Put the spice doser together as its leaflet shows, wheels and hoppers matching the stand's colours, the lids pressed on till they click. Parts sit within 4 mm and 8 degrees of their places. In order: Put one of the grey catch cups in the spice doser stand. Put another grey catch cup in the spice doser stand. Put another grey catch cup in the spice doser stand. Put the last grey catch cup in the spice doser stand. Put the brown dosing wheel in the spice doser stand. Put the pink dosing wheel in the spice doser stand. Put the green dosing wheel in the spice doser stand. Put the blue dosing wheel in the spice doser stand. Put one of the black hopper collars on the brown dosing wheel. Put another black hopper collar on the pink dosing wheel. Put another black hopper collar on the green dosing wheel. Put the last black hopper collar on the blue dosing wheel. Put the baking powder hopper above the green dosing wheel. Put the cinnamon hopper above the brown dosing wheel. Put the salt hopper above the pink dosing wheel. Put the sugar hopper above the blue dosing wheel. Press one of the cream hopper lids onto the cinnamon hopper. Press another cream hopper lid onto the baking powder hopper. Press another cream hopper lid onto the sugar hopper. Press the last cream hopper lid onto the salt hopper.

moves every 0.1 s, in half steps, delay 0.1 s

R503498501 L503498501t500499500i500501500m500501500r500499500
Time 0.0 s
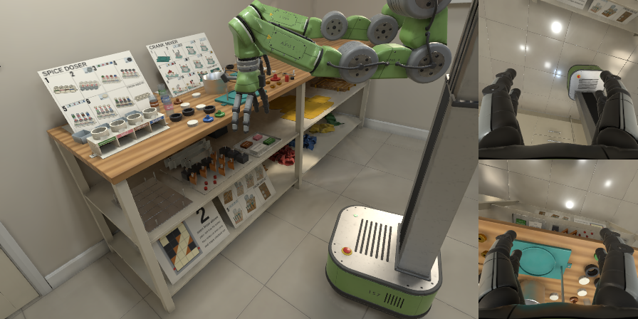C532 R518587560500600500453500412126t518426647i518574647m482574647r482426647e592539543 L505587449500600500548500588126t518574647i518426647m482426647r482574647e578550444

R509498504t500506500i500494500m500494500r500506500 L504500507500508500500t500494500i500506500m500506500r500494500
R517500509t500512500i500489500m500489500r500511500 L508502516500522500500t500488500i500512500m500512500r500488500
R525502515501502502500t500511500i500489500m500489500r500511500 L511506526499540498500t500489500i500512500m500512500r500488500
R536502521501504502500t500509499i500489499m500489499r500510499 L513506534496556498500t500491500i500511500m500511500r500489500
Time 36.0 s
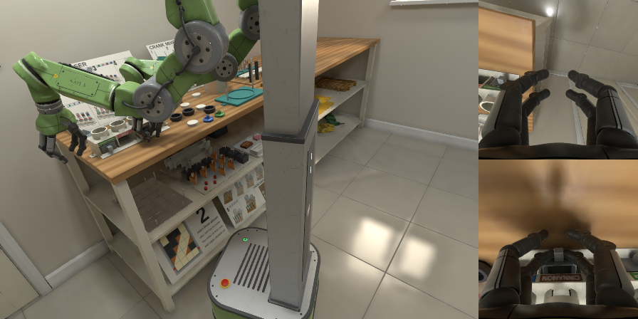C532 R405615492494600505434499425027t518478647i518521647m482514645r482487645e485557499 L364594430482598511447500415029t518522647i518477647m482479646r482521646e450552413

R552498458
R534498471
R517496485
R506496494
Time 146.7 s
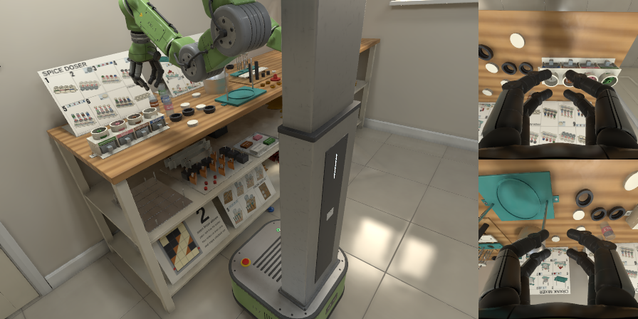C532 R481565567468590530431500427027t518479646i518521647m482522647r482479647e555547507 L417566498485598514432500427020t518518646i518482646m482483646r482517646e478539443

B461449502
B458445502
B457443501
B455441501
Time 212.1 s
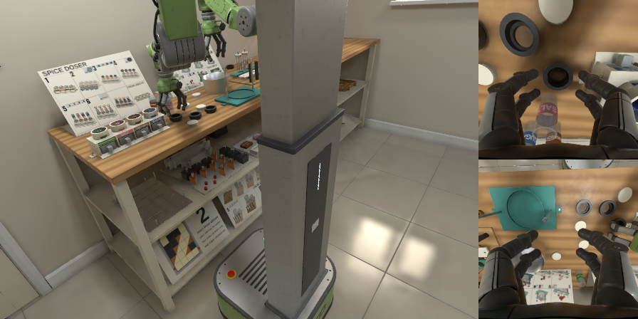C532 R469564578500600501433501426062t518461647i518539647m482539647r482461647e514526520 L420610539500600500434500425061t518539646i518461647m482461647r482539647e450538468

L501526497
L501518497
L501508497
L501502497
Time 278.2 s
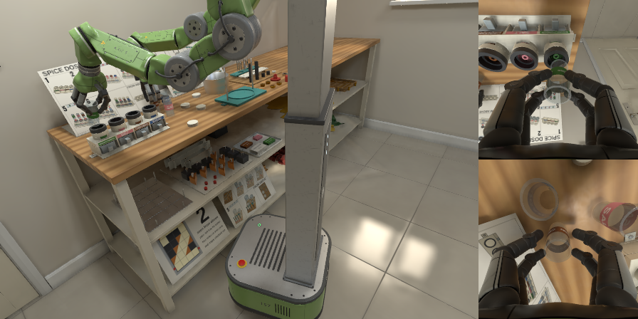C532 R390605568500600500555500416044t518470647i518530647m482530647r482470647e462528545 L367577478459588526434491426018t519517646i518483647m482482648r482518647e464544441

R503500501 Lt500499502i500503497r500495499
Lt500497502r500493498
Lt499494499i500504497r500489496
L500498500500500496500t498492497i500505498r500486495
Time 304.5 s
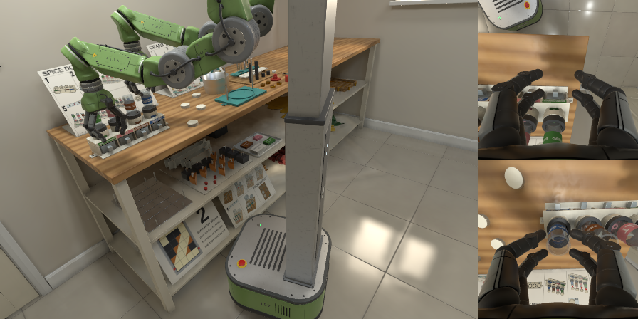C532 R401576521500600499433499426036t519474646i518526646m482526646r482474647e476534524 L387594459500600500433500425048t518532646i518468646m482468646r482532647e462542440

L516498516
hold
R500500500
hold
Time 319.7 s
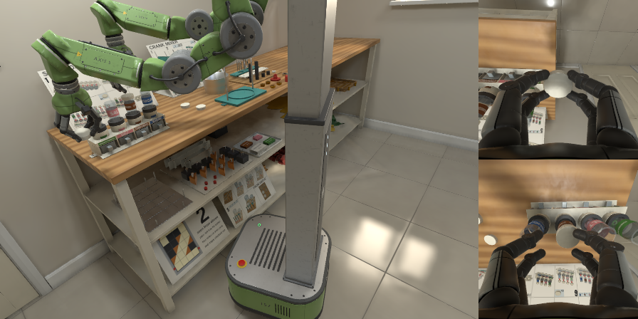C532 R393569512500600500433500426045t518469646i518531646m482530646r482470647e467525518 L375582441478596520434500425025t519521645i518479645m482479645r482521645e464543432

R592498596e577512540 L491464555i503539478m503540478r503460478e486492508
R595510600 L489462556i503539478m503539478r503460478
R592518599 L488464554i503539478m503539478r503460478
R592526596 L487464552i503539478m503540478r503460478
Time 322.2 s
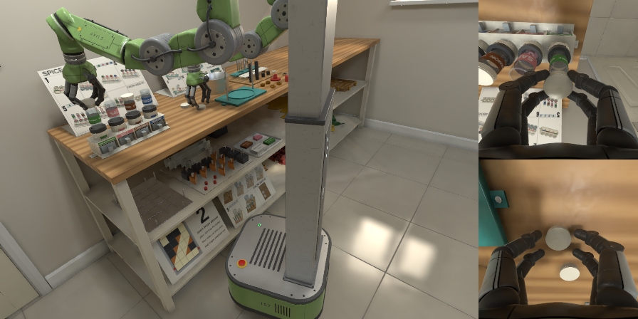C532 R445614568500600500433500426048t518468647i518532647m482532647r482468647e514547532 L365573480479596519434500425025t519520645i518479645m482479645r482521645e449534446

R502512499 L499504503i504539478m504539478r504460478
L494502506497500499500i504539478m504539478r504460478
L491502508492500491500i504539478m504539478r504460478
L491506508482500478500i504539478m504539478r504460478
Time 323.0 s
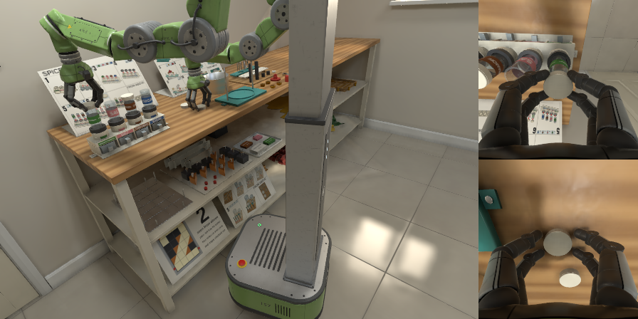C532 R445617568500600501433500426048t518468647i518532647m482532647r482468647e514549532 L363576481496600504434500425025t519520645i518479645m482479645r482521645e437525453

L505510497i504540479m504540478r504460479
L505510497500500500500i504540479m504540478r504460479
Li504539479m504540478r504460479
Li504539479m504540478r504460479
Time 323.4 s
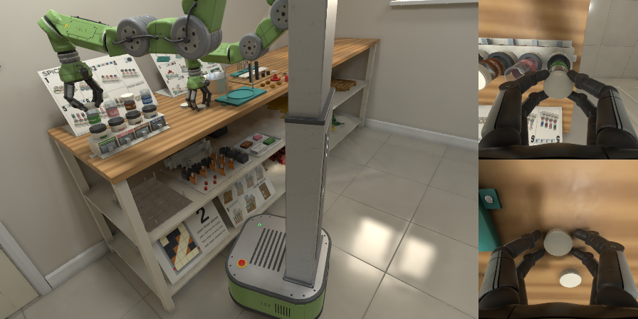C532 R445617568500600500433500426048t518468647i518533647m482532647r482468647e514549532 L363576481500600500434500425025t519520645i518479645m482479645r482521645e435522454

R500500500 Li504539479m504540478r504460479
R499500498 Lt498472486i504540479m504540478r504460479
Li504540479m504540478r504460479
Li504539479m504540478r504460479
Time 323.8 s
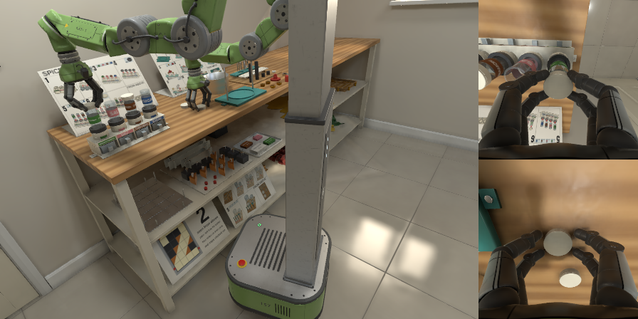C532 R445617568500600500433500426048t518468647i518533647m482532647r482468647e514549532 L363576481500600499434500425025t519520645i518479645m482479645r482521645e435522454

Li504539479m504540478r504460479
Li504539479m504540478r504460479
L505508497i504539479m504540478r504460479
L505502497i504539479m504540478r504460479
L505494497i504539479m504540478r504460479
R502500499 L505488497i504540478m504540477r504460478
L505484497502500503500i504540478m504540477r504460478
Re498520501 L509486492518500519500i504540478m504540478r504460478e505500497
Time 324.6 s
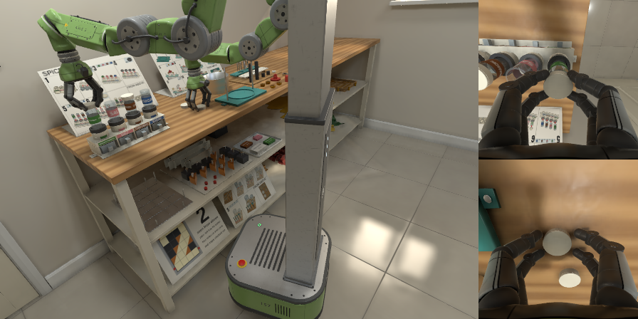C532 R445617568500600500433500426048t518468647i518532647m482532647r482468647e514549532 L363575481501600499433500425025t519520645i518479645m482479645r482521645e435521454

L513486487534500538500i504539478m504540478r504460478
L517488485535500539500i504539478m504540477r504460478
Li504540478m504540477r504460478
L502494499506500506500i504540478m504540477r504460478
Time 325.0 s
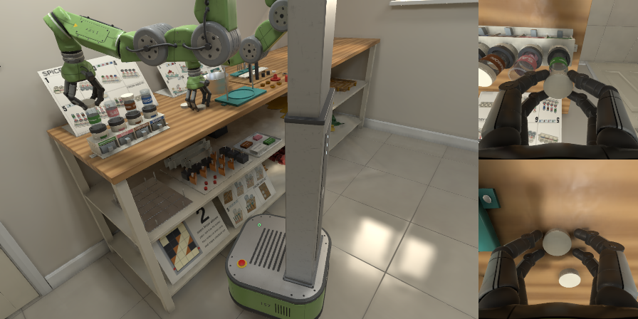C532 R445617567500600500433500426048t518468647i518532647m482532647r482468647e514551532 L365573480481597516434500425025t519520645i518479645m482479645r482521645e449529447

Li504539479m504540478r504460478
Li504539478m504540478r504460478
L502508499501500497500i504540478m504540477r504460478
L502516496500500496500i504540478m504540477r504460478
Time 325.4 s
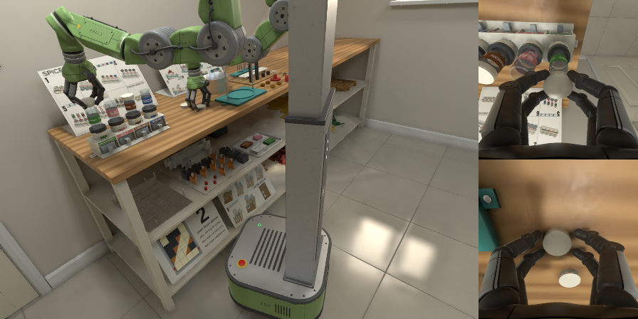C532 R445617568500600500433500426048t518468647i518532647m482532647r482468647e514551532 L364572480479596519433500425025t519520645i518479645m482479645r482521645e450529446

L502520496500500496500i504539479m504540478r504460478
L501514497i504539479m504540478r504460478
L498508501499500498500i504540478m504540477r505460478
L492500507499500498500i504540478m504540477r505460478
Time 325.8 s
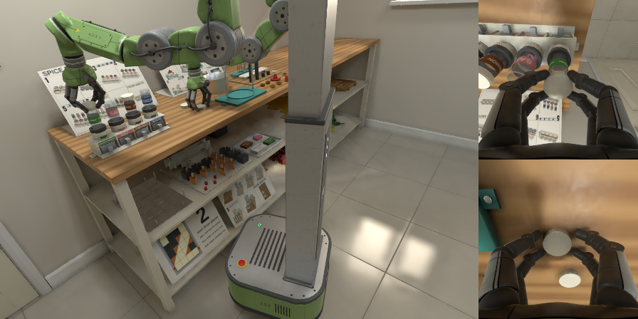C532 R445617567500600500433500426048t518468647i518532647m482532647r482468647e514551532 L364576479482596519434502425025t519520645i518479645m482479645r482521645e449530446

L490500511492500491500i505540478m504540477r505460478
L493502509480500479500i505539479m504540478r505460478
L496504505475500473500i505539479m505540478r505460478
L501508502475500473500i505540479m505540478r505460478
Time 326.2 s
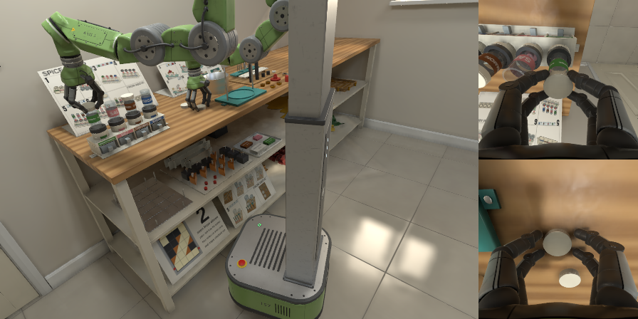C532 R445617567500600500433500426048t518468647i518533647m482532647r482468647e514551532 L363576481489599513434502425025t519520645i518479645m482479645r482521645e442526449

Ri500500499 L503508498480500479500i505540479m505540478r505460478
L504504500i505540478m505540477r505460478e476486514
L504500500i505540478m505540478r505460478e491500505
Rm500500499 Li505540478m505540478r505460478e497504502
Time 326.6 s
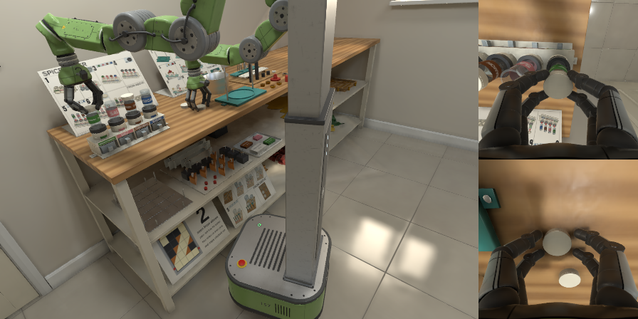C532 R445617568500600500433500425048t518468646i518532646m482532647r482468647e514551532 L363578481504600499434502425025t519520645i518479645m482479645r482521645e434519454

Li505540478m505540478r505460478
Ri500500501 Li505540478m505540478r505460478
L502502499500500500500i505540478m505540478r505460478
Rm500500501 L503510498i505540478m505540478r505460478
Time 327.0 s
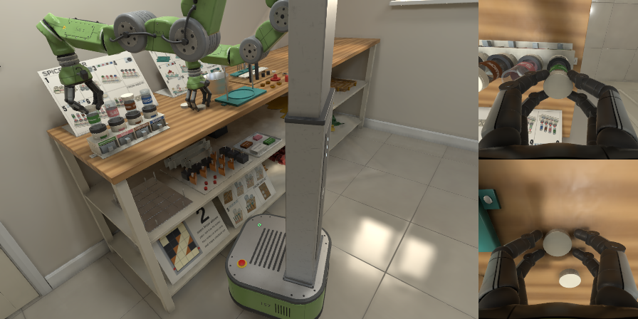C532 R445617568500600500433500426048t518468646i518532646m482532646r482468647e514552532 L363578481503600499434502425025t519520645i518479645m482479645r482521645e434519454

L503516498i505540478m505540478r505460478
L503522498i505540478m505540477r505461478
L503524498i505540478m505540477r505461478
Li505540478m505540478r505461479
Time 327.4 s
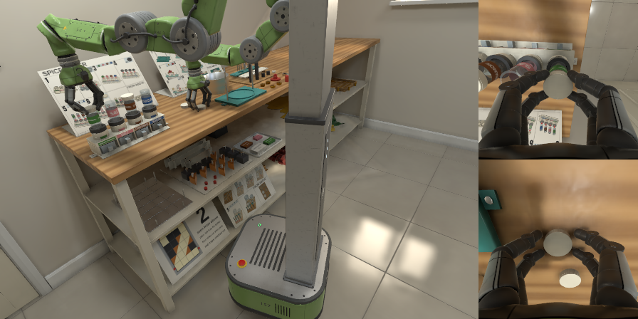C532 R446617567500600500433500426048t518468646i518532647m482532647r482468647e514551532 L363579480503600499434501425025t519520645i518479645m482479645r482521645e434520454

L502512499t500473487r500460478
L500494500
L500486500
L502486499
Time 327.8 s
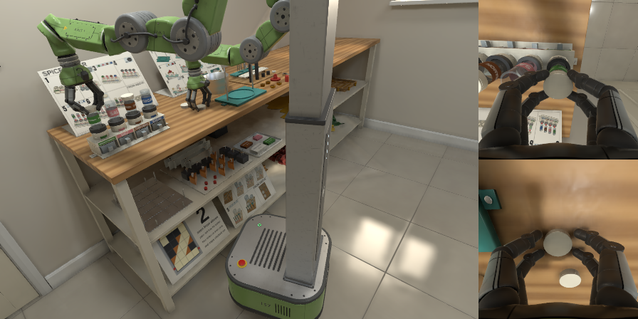C532 R445617568500600500433500426048t518468646i518532647m482532647r482468647e514552532 L363578480503600499434502425025t520520645i518479645m482479645r482521645e434519454

Rm500501500
Ri500501500 L506494499
hold
hold
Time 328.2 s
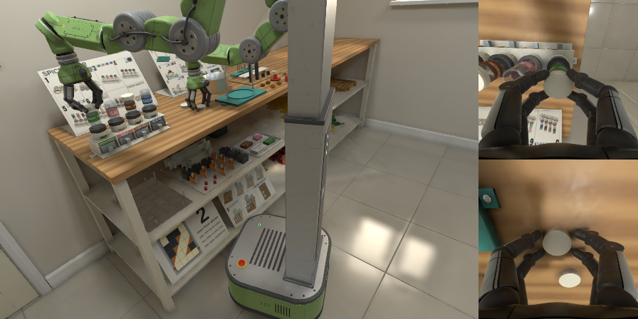C532 R445617568500600500433500426048t518468646i518532647m482532647r482468647e514552532 L363577480504600499434502425024t521519645i518479645m482479645r482521645e434518454

hold
hold
hold
L503498498
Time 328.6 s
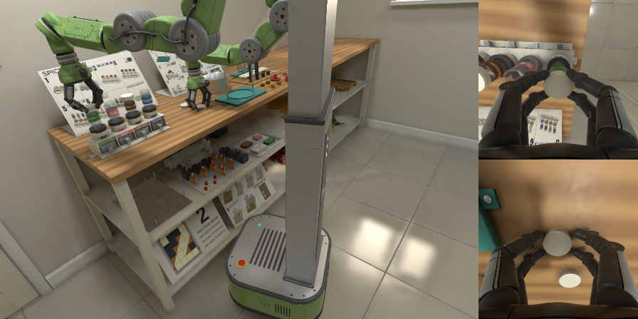C532 R445617568500600500433500426048t518468646i518532647m482532647r482468647e514552532 L363577480504600499434502425024t521519645i518479645m482479645r482521645e434518454

hold
hold
Lt497474487i501540478m501540478r501459477
L502502499
L502510499
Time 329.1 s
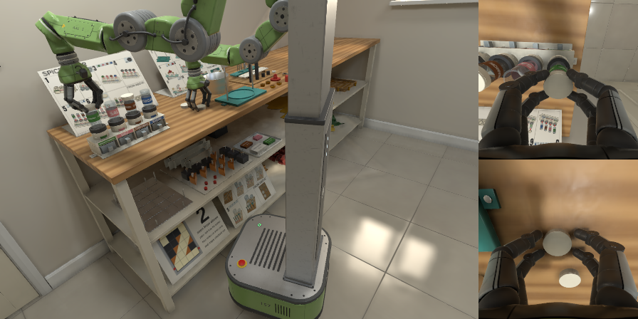C532 R445617568500600500433500426048t518468646i518532647m482532647r482468647e514552532 L363577480504600499434502425024t520519645i518479645m482479645r482521645e434518454

L502518499
L503514498i501540478m501540478r501460477
Li501540478m501540478r501460477
Li501540478m501540478r501460477
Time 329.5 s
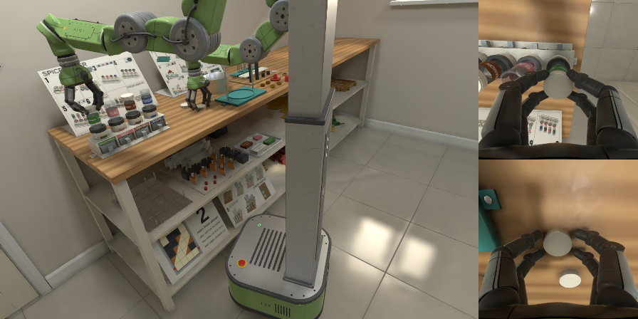C532 R445617568500600500433500426048t518468646i518532647m482532647r482468647e514551532 L363579480503600499434502425025t520519645i518479645m482479645r482521645e434519454

Li501540478m501540478r501460477
Rt500503500i500497500m500497500r500503500 L502508499t499480491i501532485m501532485r501468485
Rt500508500i500492500m500491500r500508500 Lt499493498i500512497m500512497r500488497
Rt500512500i500488500m500488500r500512500 Lt500501500i500500501m500500501r500500501
Rt500508500i500492500m500492500r500508500 Lt500501500i500499500m500499500r500501500
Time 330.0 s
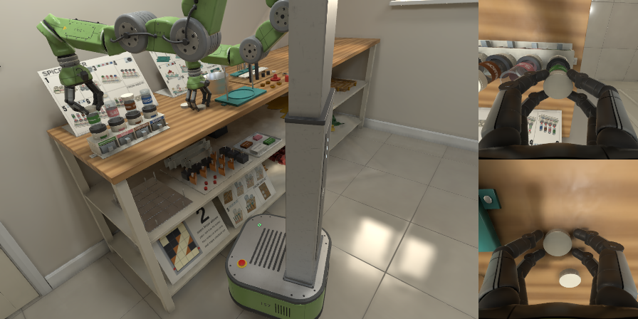C532 R445617568500600500433500426043t518471647i518530647m482530647r482470647e514552532 L363578480503600500434502425026t520520645i518478645m482479645r482521645e434519454

Rt500508498i500487497m500487497r500513497 Lt500501500i500499500m500499500r500501500
Rt500519492i500472488m500472488r500527488 Lt500502499i500499499m500499499r500501499
Rt500529485i500458477m500458476r500541477 Lt499505500i500496500m500496500r500505500
Rt500530484i500458475m500458475r500542475 Lt499507501i500495500m500494500r500507500
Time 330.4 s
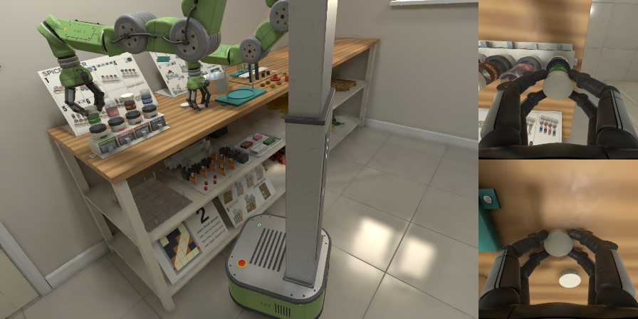C532 R445617568500600500433500426028t518478646i518522646m482522646r482478646e514552532 L363579480503600499434502425031t520523645i518475646m482476646r482523646e434520454

Ri500459477m500459476r500540477 Lt498507502i500494501m500494501r500507501
Rt499528486i500460477m500460477 Lt499504501i500497501r500504501
R502494499 L503496501
R501476497 L503484501
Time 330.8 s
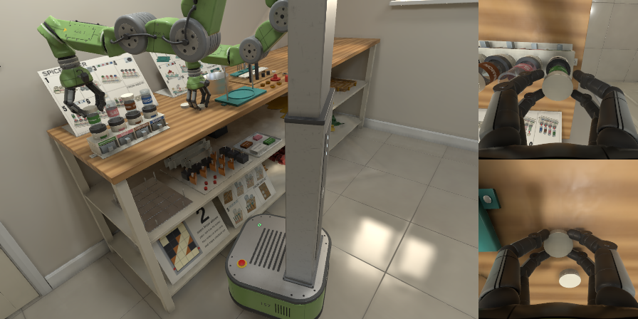C532 R445617568500600500433500426025t520481645i518521645m482520645r482480645e514552532 L363580480504600499434502425044t519530646i518470646m482470646r482530646e434520454

R496454493 L503470498
R482428478501500502500 L506456487500498500500
R467412461502500503500 L509450472500496500500
R451402441506500506500 L516458449500492500500
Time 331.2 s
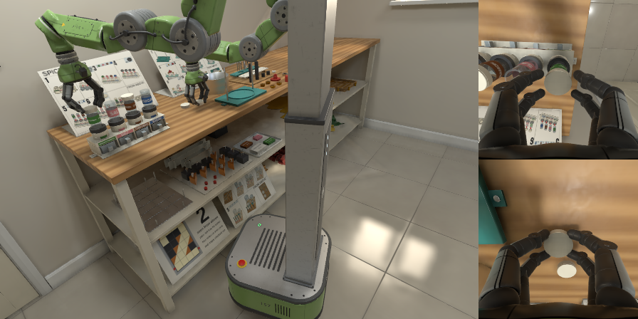C532 R444609566499600501433500426025t520481645i518521645m482520645r482480645e514549531 L364575480503600499434502425045t519530646i518470647m482470646r482531646e434518454

R438402428507500508500 L521476427500486500500
R429404417509500511500 L525498417500482500500
R427410413510500513500e455468487 L524512416501480502500
R426416411513500513500e452466482 L525520417499480503500e532530464
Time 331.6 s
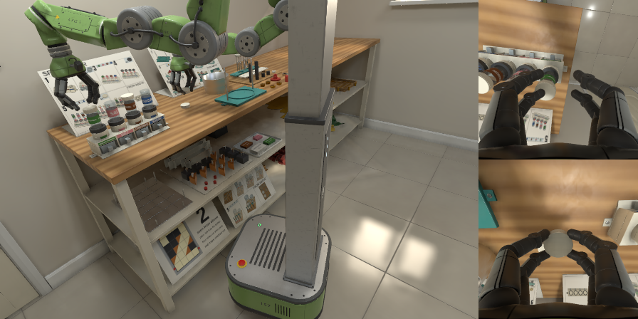C532 R431589553494600506433500426025t520481645i518521645m482520645r482480645e509544530 L367569467502600500441501419045t519530646i518470647m482470646r482531646e440517447

R423420411513498513500 L526524419498480501500e531532465
R422426409511498514500 L527526421498480501500
R421432410509500515500 L524524423498480501500
R426454416507500512500i501460477m501461477r501539478 L522522431498484501500
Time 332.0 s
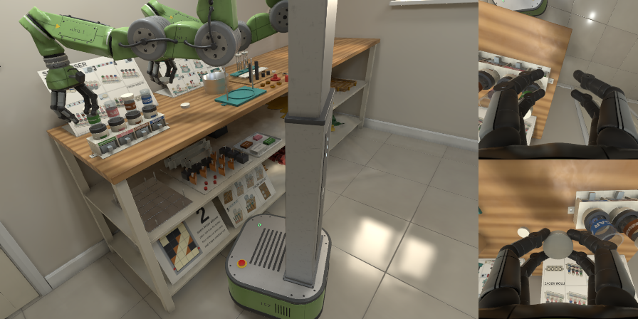C532 R415573534485598515434501425024t521481645i518521645m482519645r482480645e498537525 L372574450501600500453501412045t519530646i518470647m482470646r482531646e447523440

R438480428505500509500i501460477m501461477r501539478 L520518439500488500500
R461512454503500505500t496526486i501460477m501462478r501539478 L515514456500492500500
R483532480i502460477m502462478r502539478 L512510469
R498528497i502460477m502462478r502539478 L508504486498498501500
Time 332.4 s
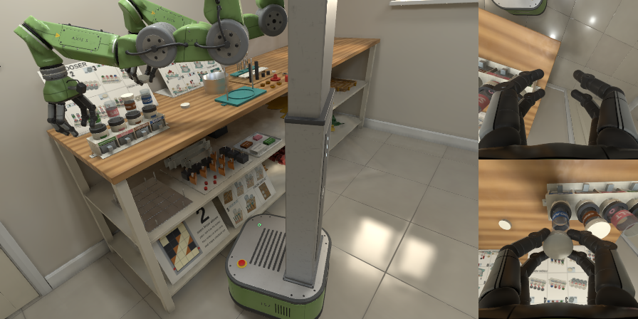C532 R402568519479596520433501426024t521481645i518521645m482519645r482480645e487534519 L375578438500600501462501408045t519530646i518470647m482470646r482531646e452526435

R502510503499498503500i502460477m502461478r502539478
Ri502460477m502461478r502539478
R504500502i502460477m502461478r502539478
Ri502460477m502461478r502539478
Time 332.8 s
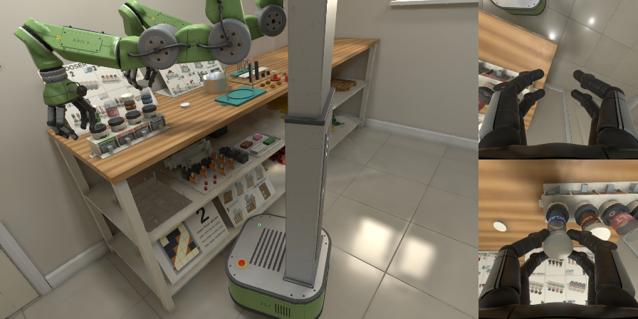C532 R401572519478596520434500425024t520481645i518521645m482520645r482480645e487536518 L376579436500600500462500407045t519530646i518470647m482470646r482531646e453527434

Ri502460477m502461478r502539478
Ri502460477m502461478r502539478
R505500501i502460477m502461478r502539478
Ri502460477m502461478r502539478
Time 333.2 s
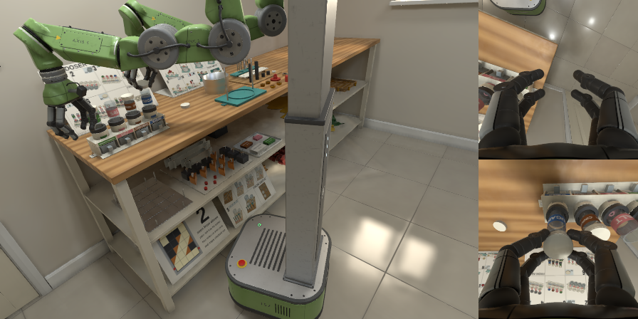C532 R401572519478596520434500425024t520481645i518521645m482520645r482480645e487536518 L376579436500600500462500407045t519530646i518470647m482470646r482531646e453527434

Ri502460477m502461478r502539478
R504498502i502460477m503461478r503539478
Ri503460477m503461478r503539478
R504502502497500499500i503460477m503461478r503539478
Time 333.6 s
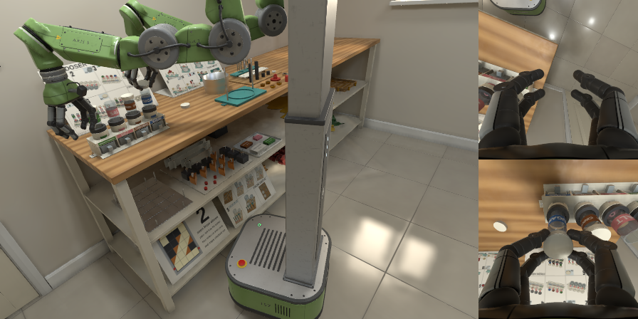C532 R402572519478596520434500425024t520481645i518521645m482520645r482480645e488536519 L376579436500600500462500407045t519530646i518470647m482470646r482531646e453527434

R505506504492500498500i503460477m503461478r503539478
R506510506491500496500i503460477m503461478r503539478
R503512505493500497500i503460477m503461478r503539478
R504512502i503460477m503461478r503539478
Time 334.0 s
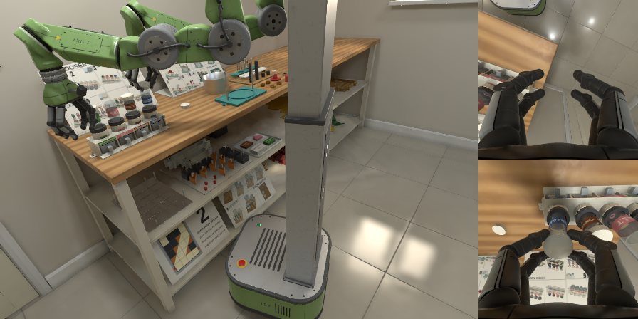C532 R402573519480597516434498425024t520481645i518521645m482520645r482480645e488537520 L376579436500600500462500407045t519530646i518470647m482470646r482531646e453527434

R501508502i503460477m503461478r503539478
R500504504t497527486i503460477m503461478r503539478
R493500509499500498500i503460477m503461478r503539478
R493502511492500491500i503460477m503461478r503539478
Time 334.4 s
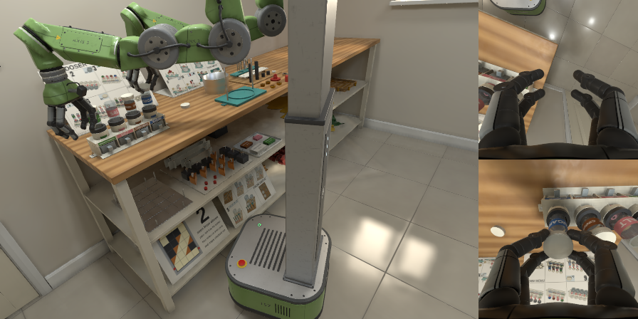C532 R402575520480597515434498425024t520481645i518521645m482520645r482480645e487537520 L376579436500600500462500407045t519530646i518470647m482470646r482531646e453527434

R493504509480500479500i503460477m503461478r503539478 L503498501
R499508505475500473500i503460477m503461478r503539478
R499510503474500471500i503460477m504461478r504539478
R504510502480500479500i504460477m504461478r504539478
